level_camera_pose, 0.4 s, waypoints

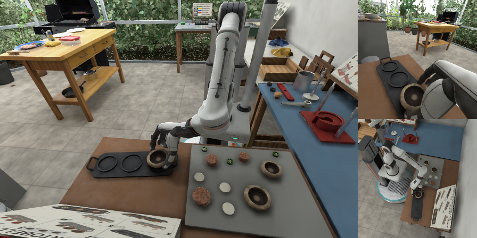R -95 532 428, -39 88 -26, -57 -1 82, 54, tips 22 15 177, 21 117 178, 9 63 89, -14 60 80, -31 59 72. Camera 580, -2 63 78, 100 3 0
R476633357461588474443499582054t500500500i500500500m500500500r500500500l500500500

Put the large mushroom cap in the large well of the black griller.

R476636357461588474442499581057t500497500i500503500r500499500l501500500
